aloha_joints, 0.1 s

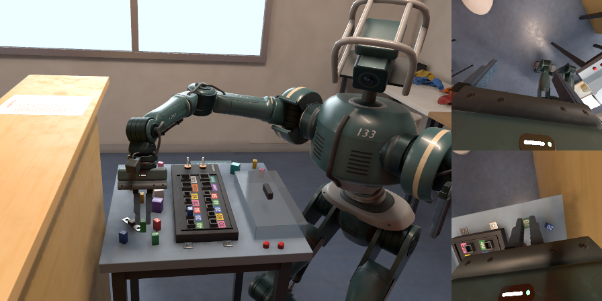R joints 101 32 -102 62 -68 70 -31, 632 -183 85, 20 31 -93, 85 -52 1, 13. L joints -11 126 26 91 126 -99 16, 392 408 261, 0 0 -100, 0 -100 0, 110. Torso joints 253. Base. Camera 1020 497 620, -62 -66 -41, -75 66 6
[-0.198, 2.197, 0.456, 1.595, 2.197, -1.731, 0.285, 1.00, 1.767, 0.562, -1.775, 1.090, -1.194, 1.227, -0.545, 0.11, 0.253, 0.000, 0.000, 0.000]

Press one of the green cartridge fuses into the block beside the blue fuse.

[-0.198, 2.197, 0.456, 1.595, 2.197, -1.731, 0.285, 1.00, 1.832, 0.678, -1.783, 1.356, -1.224, 1.212, -0.381, 0.00, 0.253, 0.000, 0.000, 0.000]
